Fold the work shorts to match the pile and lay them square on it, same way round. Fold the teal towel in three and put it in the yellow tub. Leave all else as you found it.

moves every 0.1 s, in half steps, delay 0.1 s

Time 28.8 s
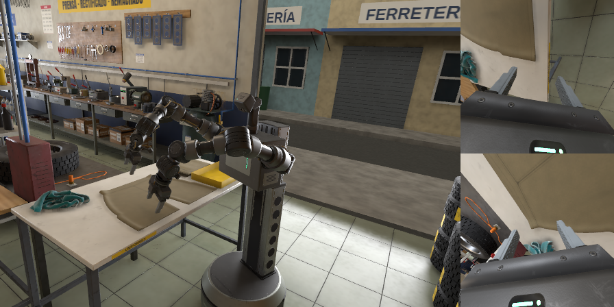C518 R364656621465591521551538423077e410571659 L425660530465591521551538423075e512578517

R439538504480558517496 L463532522481558516500
R438540506478558516500 L462534524479560514500e463532522
R438540506476558515500 L462534521476560515495e461530526
R438542506476558515500 L460534523476558515500e461530528
R439542504476558515496 L462534521476558515500e464532528
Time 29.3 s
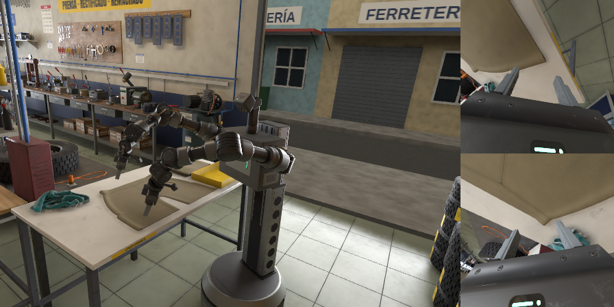C518 R349665622464591522504525403073e406583654 L415667535464591522504526403070e503585522

R438544506478558516500 L463538522478558516500e465538526
R438544506478558516500 L463538522478558516497e464542528
R444544505479552514500 L463536522479554514500e467538530
R449540504480546513497 L467532520480548513500e470534530
R459530504484538511500 L474526515484538511500e476528525
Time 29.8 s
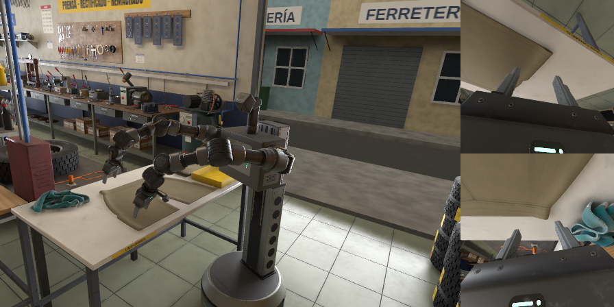C518 R335676623464591522459506409066e404598648 L407676540464591523459507409067e495594529

R470522503488528509500 L482520511487528508500e483520520
R484512501494516505500 L491510506494516505500
R493504500
hold
hold
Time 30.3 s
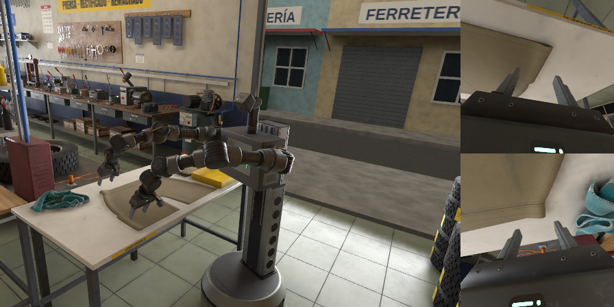C518 R331679623464591522447500415066e405604643 L404679542464590523447500415067e492597532

hold
hold
R500508500 L500510500
R497520500 L500520500
R497534500 L500534500e494534498
R494542501 L497540500
